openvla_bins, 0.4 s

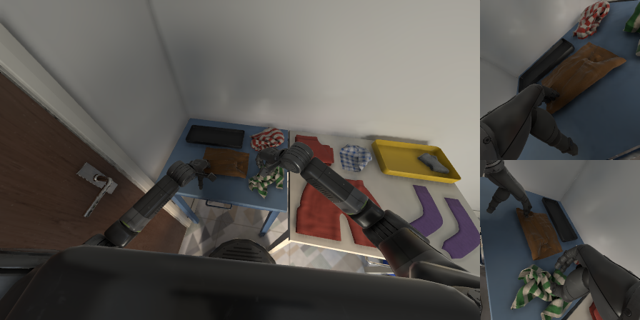R 102 37 675, 0 57 82, -50 -71 50, 29, tips 15 25 124, 23 69 125, 6 69 125, -10 40 66, -21 39 60. L -169 77 763, -1 58 82, -18 80 -57, 96, tips 16 12 123, 21 -106 124, 4 -106 126, -12 -107 122, -27 -101 104. Base. Head 5 55. Camera 1477, 0 -58 -82

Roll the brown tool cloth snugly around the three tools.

128 128 128 128 128 128 76 128 128 128 128 128 128 128 128 128 128 128 128 128 128 128 132 111 141 128 128 128 255 128 128 128 128 128 128 128 128 128 128 128 128 128 128 128 128 128 128 128 128
